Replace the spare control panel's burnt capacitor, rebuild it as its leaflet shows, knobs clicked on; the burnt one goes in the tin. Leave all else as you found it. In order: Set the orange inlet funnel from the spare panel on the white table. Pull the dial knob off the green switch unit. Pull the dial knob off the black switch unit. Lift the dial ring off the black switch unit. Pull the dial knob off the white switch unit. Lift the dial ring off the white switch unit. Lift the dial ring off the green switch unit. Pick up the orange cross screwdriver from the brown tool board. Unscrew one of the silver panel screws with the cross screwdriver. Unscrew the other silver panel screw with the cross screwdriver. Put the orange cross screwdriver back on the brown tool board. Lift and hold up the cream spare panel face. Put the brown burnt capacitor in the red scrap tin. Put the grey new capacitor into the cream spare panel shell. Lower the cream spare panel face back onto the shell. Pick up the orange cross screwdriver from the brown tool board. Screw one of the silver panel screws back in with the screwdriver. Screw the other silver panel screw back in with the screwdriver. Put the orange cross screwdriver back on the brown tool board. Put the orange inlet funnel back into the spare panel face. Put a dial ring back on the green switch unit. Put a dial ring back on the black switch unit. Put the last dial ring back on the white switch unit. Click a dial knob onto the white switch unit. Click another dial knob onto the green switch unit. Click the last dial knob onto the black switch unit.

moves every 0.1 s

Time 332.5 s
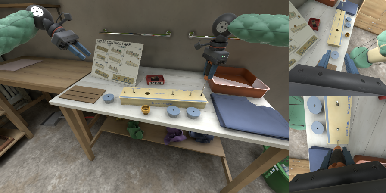C536 R582566386500600499489501599033e673516297 L434543393571571494492500400044e325550301

hold
hold
R501497498501494500500
R501493498501485500500
R502493498500469500500
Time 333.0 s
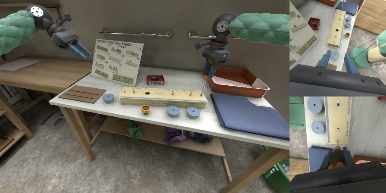C536 R582565385500600500481500598033e673516297 L434543393570571494492500400044e325550301

R501496498500453500500e499507506
R501499498500447501500e500509505
R501499497500446500500
R502499498500446500500e499509506
R502499498500445500500
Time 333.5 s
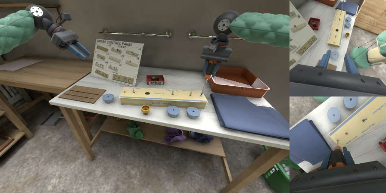C536 R583564385500600500409500542033e674520298 L434543393571571494492500400044e325550301

R502499498500445500500e499509506
R502499499500446500500
R502499499500446500500e498508506
R502500499500445500500
R502498499500445500500e498508506
